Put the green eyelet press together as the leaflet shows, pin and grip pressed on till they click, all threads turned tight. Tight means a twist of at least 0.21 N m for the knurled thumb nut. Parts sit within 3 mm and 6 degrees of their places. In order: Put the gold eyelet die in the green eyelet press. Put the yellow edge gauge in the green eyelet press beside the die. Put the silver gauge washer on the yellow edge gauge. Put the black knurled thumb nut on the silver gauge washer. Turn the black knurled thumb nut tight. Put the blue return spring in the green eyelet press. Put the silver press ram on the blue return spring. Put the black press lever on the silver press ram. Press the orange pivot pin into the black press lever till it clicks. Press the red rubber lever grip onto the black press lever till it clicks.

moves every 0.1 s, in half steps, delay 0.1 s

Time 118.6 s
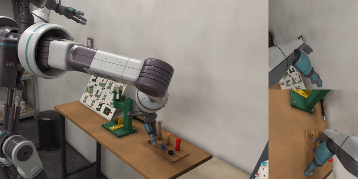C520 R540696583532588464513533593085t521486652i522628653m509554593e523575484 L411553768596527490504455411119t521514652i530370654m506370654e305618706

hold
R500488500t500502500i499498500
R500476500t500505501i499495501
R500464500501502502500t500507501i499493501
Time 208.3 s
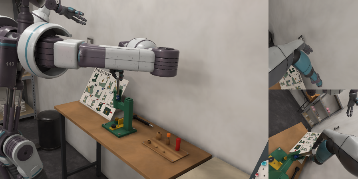C520 R484632660522593528427497568011t521537653i523580654m509556578e536571526 L411553768596527490504455411119t521514652i530370654m506370654e305618706

R499536498
R502528499
R502518496
R503508495
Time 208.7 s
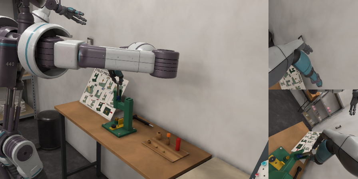C520 R484639660522593528427497568011t521537653i523580654m509556578e536572526 L411553768596527490504455411119t521514652i530370654m506370654e305618706

R504504499
R504502507
R498502510
R492500506
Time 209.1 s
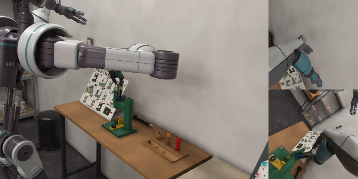C520 R485640660522593528427497568011t521537653i523580654m509556578e536573527 L411553768596527490504455411119t521514652i530370654m506370654e305618706

R490500498
R492500491
R498500488
R505500490
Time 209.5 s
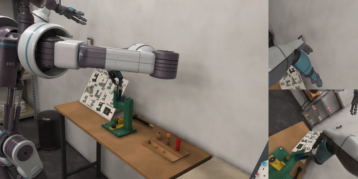C520 R483640660522593528427497568011t521537653i523580654m509556578e536573527 L411553768596527490504455411119t521514652i530370654m506370654e305618706

R504500499
R502504506
R501510507
R500516503
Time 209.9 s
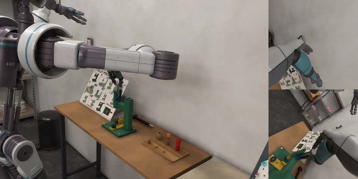C520 R484640660522593528427497568011t521537653i523580654m509556578e536573527 L411553768596527490504455411119t521514652i530370654m506370654e305618706

R500524500
R500534497
R500542497e500510503
R502544499
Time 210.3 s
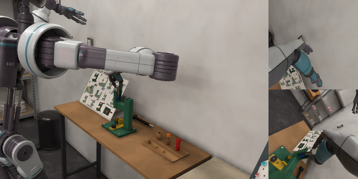C520 R484646660522593528427497568011t522537653i523580654m509556578e536575527 L411553768596527490504455411119t521514652i530370654m506370654e305618706

R502542499
R500542497
R502530499
R502516499
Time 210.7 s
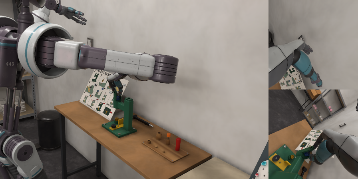C520 R484656660522593528427497568011t522537653i523581654m509556578e536579529 L411553768596527490504455411119t521514652i530370654m506370654e305618706

R502508499
hold
hold
hold
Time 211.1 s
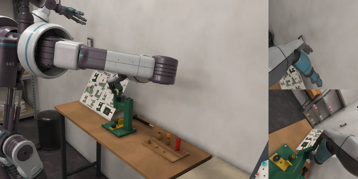C520 R484658660522593528427497568011t522537653i523581654m509556578e536580529 L411553768596527490504455411119t521514652i530370654m506370654e305618706

hold
Rt501514496i502486496
R503500500498500501500t500501500i500499500
Rt500499500i500501500
hold
Rt500499500
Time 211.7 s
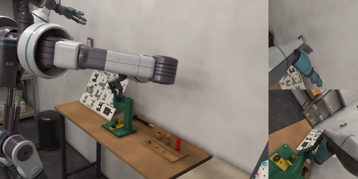C520 R484658660521594528427497568013t522536653i523583655m509556578e536579529 L411553768596527490504455411119t521514652i530370654m506370654e305618706

R500502500502500499500t500499500i500500499
Rt500495500i499504500m500500501
Rt500493500i499505500m500499507
Rt500495500i500505500
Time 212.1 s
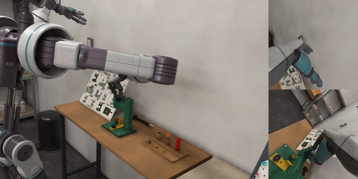C520 R484658660522593528427497568018t522532653i522586654m509556579e536580529 L411553768596527490504455411119t521514652i530370654m506370654e305618706

Ri500501500m500500507
R499496498i500499500m500500507
R495480494m500500507
R493462488m500500503
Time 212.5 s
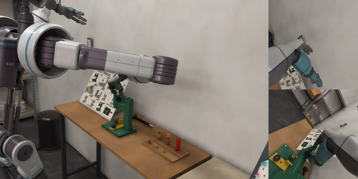C520 R484657659522593528427497568022t522529653i522588654m509554589e536579528 L411553768596527490504455411119t521514652i530370654m506370654e305618706

R489444483m500500502
R486434478498502501500e499470480
R497426471498508504500
R512428464499516508500
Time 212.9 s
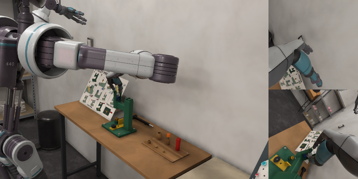C520 R482647656522593528427496568022t522529653i522588654m509554592e536575524 L411553768596527490503455411119t521514652i530370654m506370654e305618706

R526438460500524516500
R539448462501530520500
R543458467501532523500
R541468474501532523500
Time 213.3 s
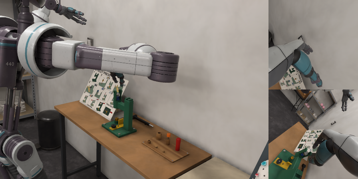C520 R487632647516595525443488581022t522529653i522588654m509554592e532571507 L411553768596527490503455411119t521514652i530370654m506370654e305618706

R536474480501532523500
R532480486502532521500
R532486489502532521500
R531490490502532521500
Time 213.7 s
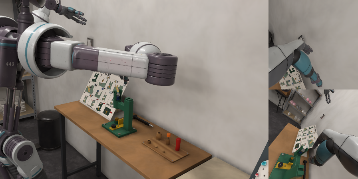C520 R494627644507597524463480591022t522529653i522588654m509554592e530570499 L411553768596527490503455411119t521514652i530370654m506370654e305618706

R529494494502532521500
R527498495504532523500
R527504498505530522500
R526506499505530522500
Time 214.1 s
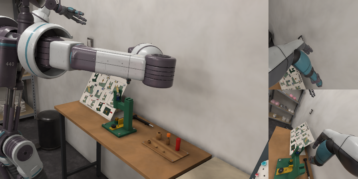C520 R499626642496597525490475596022t522529653i522588654m509554592e527570493 L411553768596527490504455411119t521514652i530370654m506370654e305618706

R525510502505532522500
R524514503504532523500
R522518505504530523500
R522520508507530523500
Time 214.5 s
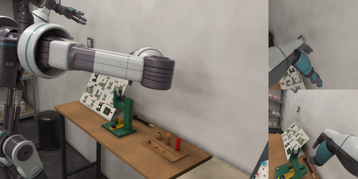C520 R505628643486594530516472595022t522529653i522588654m509554592e526571490 L411553768596527490504455411119t521514652i530370654m506370654e305618706

R521526509507530523500
R521530509505530525500
R522536513505530525500e505506512
R521542516507530523500
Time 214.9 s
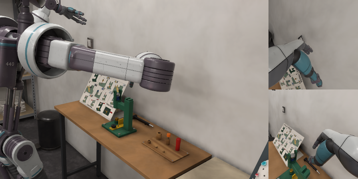C520 R509633645477590538542474587022t522529653i522588654m509554592e526573489 L411553768596527490504455411119t521514652i530370654m506370654e305618706

R520548520507528523500
R521556522505528525500
R522566526503530526500
R521576532505530527500
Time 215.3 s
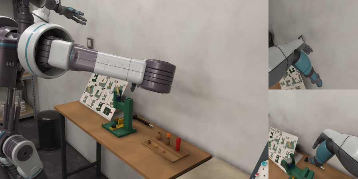C520 R513643649471583547563480575022t522529653i522588654m509554592e527576494 L411553768596527490504455411119t521514652i530370654m506370654e305618706

R524588538506528526500
R525598542505526525500e510558552
R525602545504522523500e506562557
R524600547504520520500e502568558
